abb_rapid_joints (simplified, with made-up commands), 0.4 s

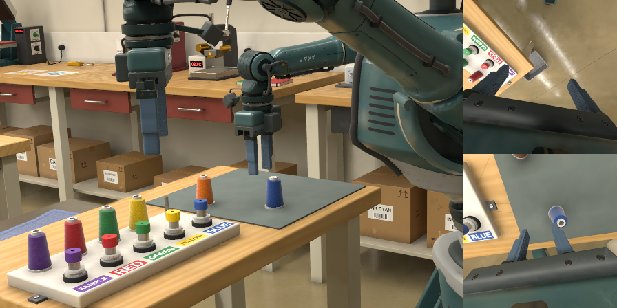R joints 80 99 -83 128 -91 86 64, 294 -407 100, 0 0 -100, -57 -82 0, 42. L joints 128 31 -111 95 -58 88 -123, 448 130 280, 0 0 -100, 0 100 0, 110. Torso joints 409. Base. Camera 339 1143 479, 1 -98 -22, -100 0 -5
T_ROB_R: MoveAbsJ [79.6,98.7,-83.1,128.2,-90.8,86.1,64.2], v10, fine, tool0;
T_ROB_R: g_MoveTo 42.4;
T_ROB_L: MoveAbsJ [128.4,30.9,-111.3,94.6,-57.7,88.3,-123.0], v10, fine, tool0;
T_ROB_L: g_MoveTo 110.0;
Set_torso [409.0];
Set_base [0.0,0.0,0.0];

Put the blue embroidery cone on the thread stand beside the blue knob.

T_ROB_R: MoveAbsJ [79.1,106.9,-86.5,128.3,-91.4,82.4,39.8], v150, fine, tool0;
T_ROB_R: g_MoveTo 45.4;
T_ROB_L: MoveAbsJ [128.5,30.8,-111.2,94.5,-57.7,88.4,-123.1], v10, fine, tool0;
